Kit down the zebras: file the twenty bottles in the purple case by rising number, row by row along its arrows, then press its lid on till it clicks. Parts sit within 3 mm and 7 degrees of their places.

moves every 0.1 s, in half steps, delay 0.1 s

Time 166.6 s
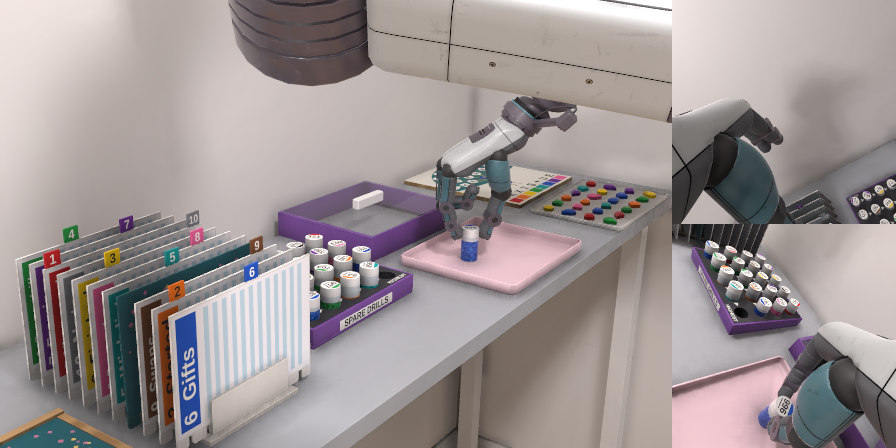C519 R551618584500600500400500501011t522534653i524576655m509555591e689541583 L478500519500600500581500442119t522514652i530370654m506370654e495511409

R500432500m500500496e507474502
R497424497m500500496e503470503
R477436480500498500500m500500496
R456458459499496498500
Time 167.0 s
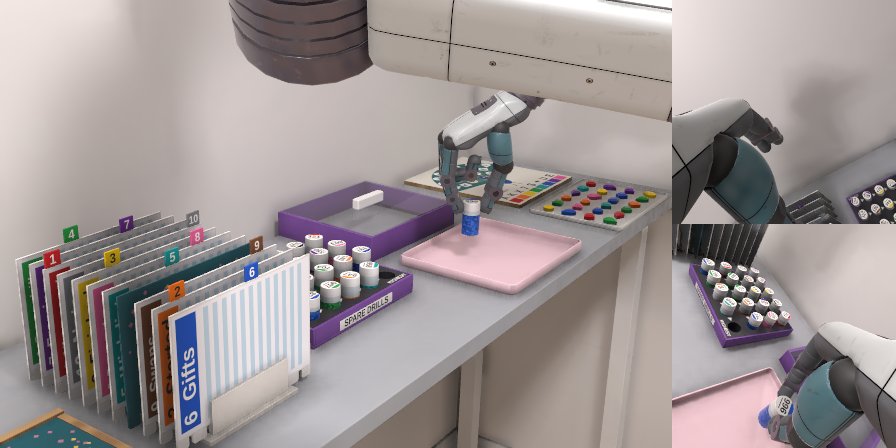C519 R551605584499600500400499501009t521536653i524576655m509554586e690537584 L478500519500600500581500442119t522514652i530370654m506370654e495511409

R437480444499494498500m500500496
R432494439500494500500
R430502435500494500500m500501497e428508503
R430500435500494500500e423504500
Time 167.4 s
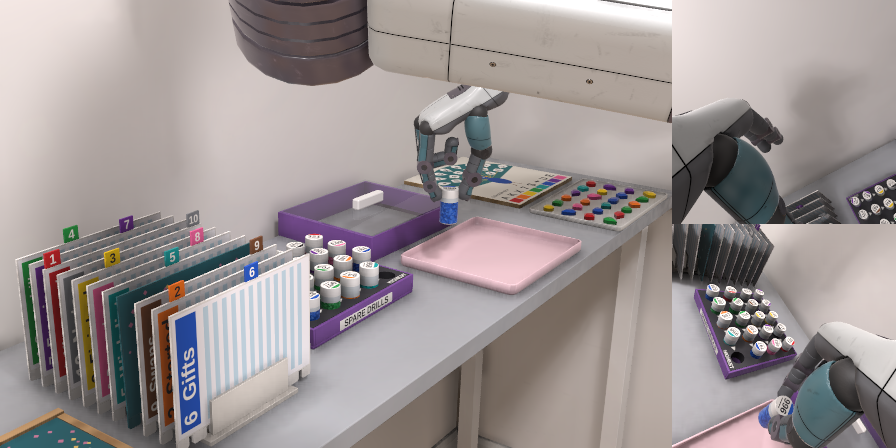C519 R540600574500600500400500497009t521536653i524576655m509554581e679538585 L478500519500600500581500442119t522514652i530370654m506370654e495511409

R431498437501494502500e424506498
R433502437501494502500e427512495
R437514442500494500500e429514492
R445528450500494500500e434516490
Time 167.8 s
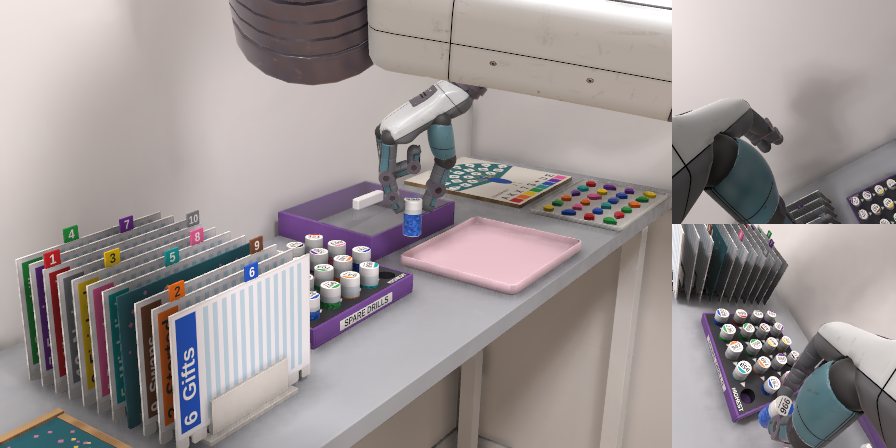C519 R527600562500600500400500493010t521536653i524576655m509555580e663539585 L478500519500600500581500442119t522514652i530370654m506370654e495511409

R468548470e462522493
R491558490e490526495
R500540500
hold
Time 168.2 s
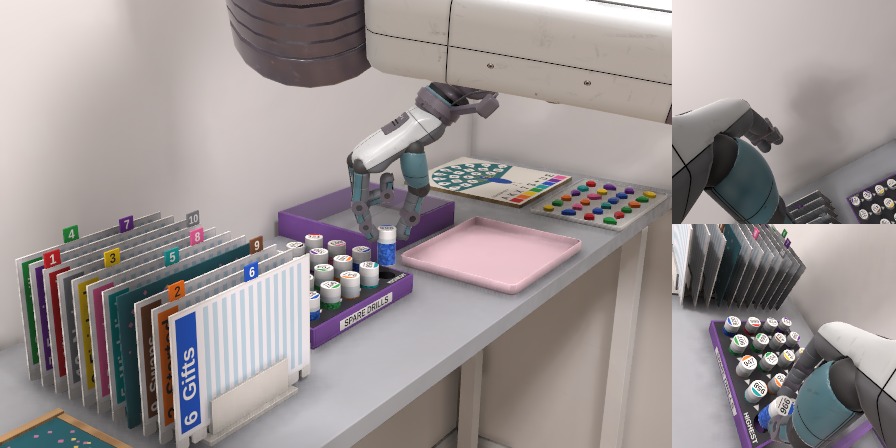C519 R517609553501600500401501490010t521536653i524576655m509555580e654543583 L477500519500600500581500442119t522514652i530370654m506370654e495511409

hold
hold
hold
hold
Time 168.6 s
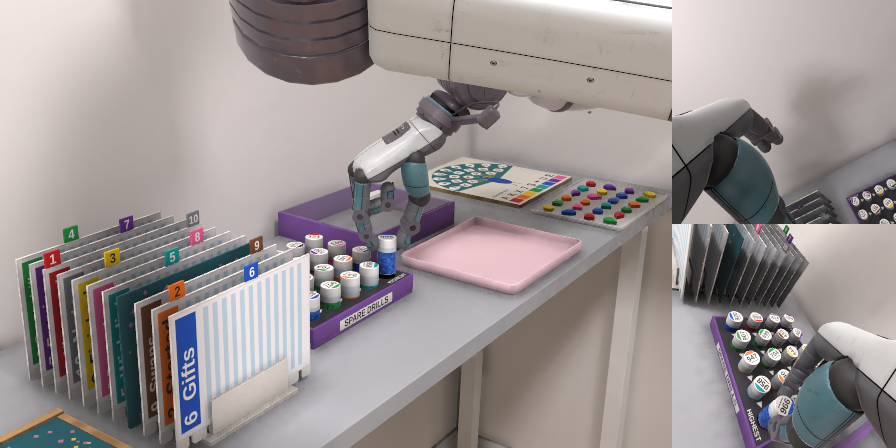C519 R518610553500600500400500490010t521536653i524576655m509555580e654544583 L478500519500600500581500442119t522514652i530370654m506370654e495511409

R501504502
R501508502
R501512502
R500512500
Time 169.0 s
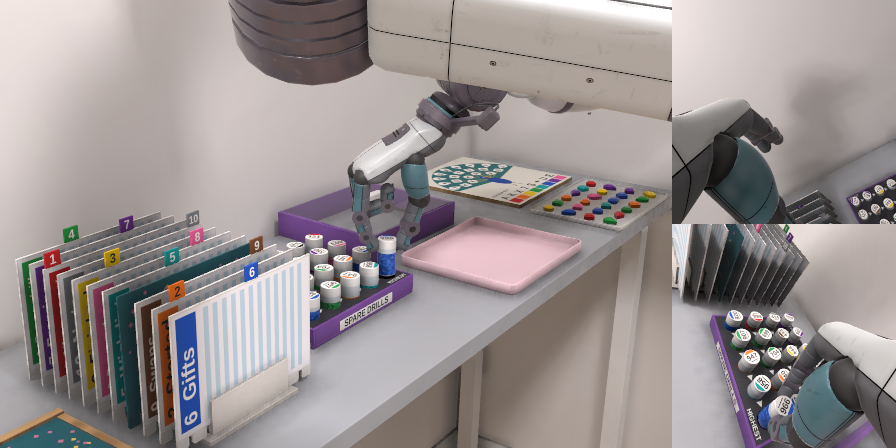C519 R518611554500600500400500490010t521536653i524576655m509555580e654545583 L478500519500600500581500442119t522514652i530370654m506370654e495511409

R500510500
hold
hold
hold
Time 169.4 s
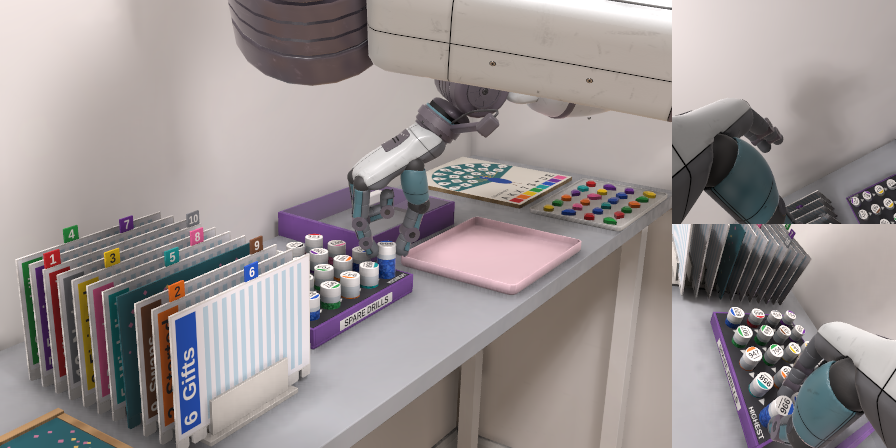C519 R518613554500600500400500490010t521536653i524576655m509555580e654545583 L478500519500600500581500442119t522514652i530370654m506370654e495511409

R500518500t501509498i501491498
R500532500t500501500i500499500
R500528500t500499500i500501500
hold
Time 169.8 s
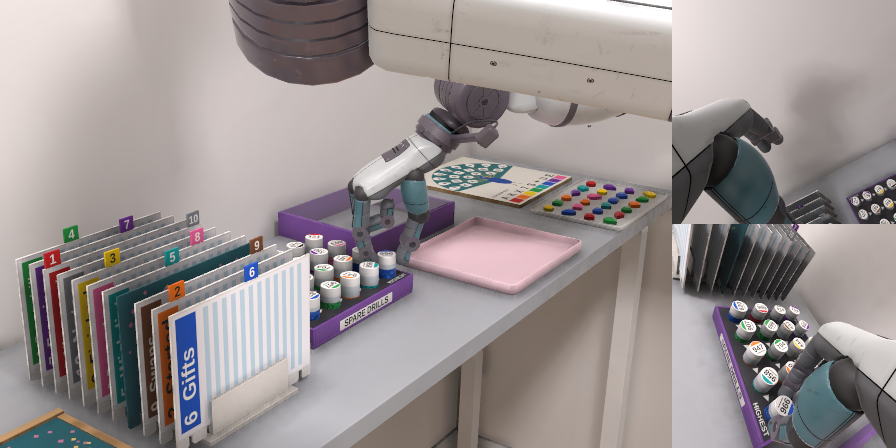C519 R518617554500600500400500490011t521535653i524577655m509555580e654547582 L478500519500600500581500442119t522514652i530370654m506370654e495511409

Rt500499500i500501500
hold
R500498500t500495500i499505500m500500501
R500492500t500491500i498512499m500499506
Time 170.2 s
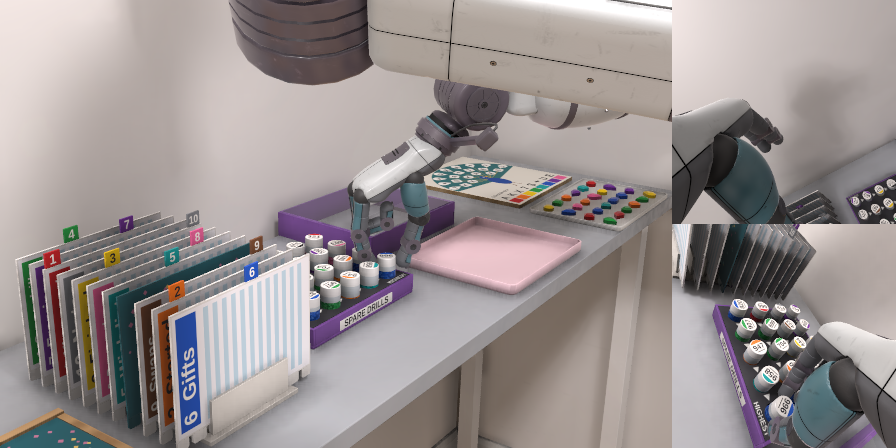C519 R518618554500600500400500490014t521533653i524579655m509555580e654548582 L478500519500600500581500442119t522514652i530370654m506370654e495511409

R500478500t500493500i498510500m500500507
R500464500t500497500i499506500m500500507
R500462500t500501500m499500507e501478504
R500468500m499499506
